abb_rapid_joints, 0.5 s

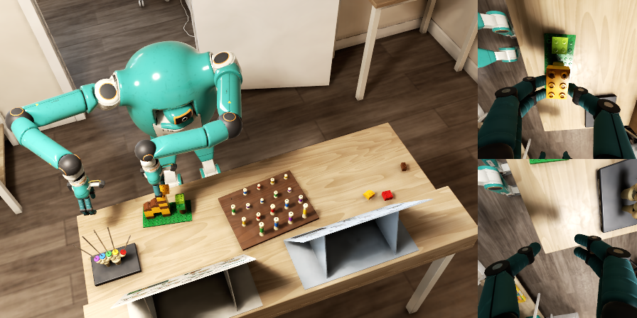R joints 80 99 -51 116 100 -87 49, 431 -369 913, 1 -1 -100, 99 -15 1, 52, tips 0 -35 145, 12 34 146, -12 34 146. L joints 118 20 -67 78 -87 98 78, 455 -115 935, -2 0 -100, 99 -11 -2, 25, tips 0 21 145, 12 -21 146, -12 -21 146. Torso joints 402. Base. Camera 1486 24 2362, -60 10 -79, 24 97 -6
T_ROB_R: MoveAbsJ [80.1,98.8,-51.4,116.1,100.1,-87.1,48.8], vmax, fine, tool0;
T_ROB_R: g_MoveTo 52.0;
T_ROB_R: Set_thumb [0.0,-35.0,145.3];
T_ROB_R: Set_index [11.5,34.1,146.2];
T_ROB_R: Set_middle [-11.5,34.0,146.2];
T_ROB_L: MoveAbsJ [117.7,19.9,-67.5,78.2,-87.3,97.7,77.8], vmax, fine, tool0;
T_ROB_L: g_MoveTo 25.3;
T_ROB_L: Set_thumb [0.0,21.1,144.7];
T_ROB_L: Set_index [11.5,-21.3,146.2];
T_ROB_L: Set_middle [-11.5,-21.4,146.1];
Set_torso [402.5];
Set_base [0.0,0.0,0.0];

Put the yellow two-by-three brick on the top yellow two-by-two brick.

T_ROB_R: MoveAbsJ [80.1,98.9,-51.4,116.1,100.1,-87.0,48.8], vmax, fine, tool0;
T_ROB_R: g_MoveTo 52.5;
T_ROB_R: Set_thumb [0.0,-35.6,145.4];
T_ROB_R: Set_index [11.5,34.2,146.1];
T_ROB_R: Set_middle [-11.5,34.1,146.1];
T_ROB_L: MoveAbsJ [117.1,19.2,-67.9,77.9,-88.0,96.8,77.5], vmax, fine, tool0;
T_ROB_L: g_MoveTo 10.7;
T_ROB_L: Set_thumb [0.0,-4.8,132.6];
T_ROB_L: Set_index [11.5,-1.1,137.9];
T_ROB_L: Set_middle [-11.5,-1.3,137.9];
Set_base [0.2,0.1,0.0];
